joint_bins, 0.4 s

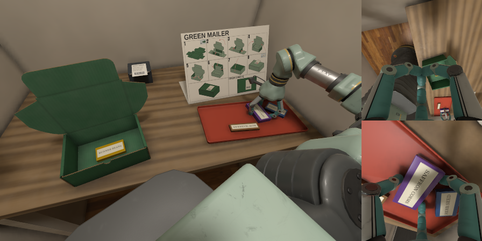R joints 122 105 -120 99 -134 113 -110, 269 -624 819, 0 0 -100, -36 -93 0, 76, tips 0 -50 147, 39 23 146, -37 22 144. L joints 124 40 -97 85 -117 137 -7, 492 253 1117, 0 0 -100, 100 -5 0, 0, tips 0 7 133, 7 -4 133, -6 -4 134. Torso joints 271. Base. Head -36 49. Camera 87 -47 1304, 53 -39 -75, -59 -81 0

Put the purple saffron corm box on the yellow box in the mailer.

128 128 129 128 128 129 127 91 128 138 127 117 121 125 137 123 128 128 128 128 128 128 128 128 0 128 128 128 128 128 128 128 128 128 128 128 128 128 128 128
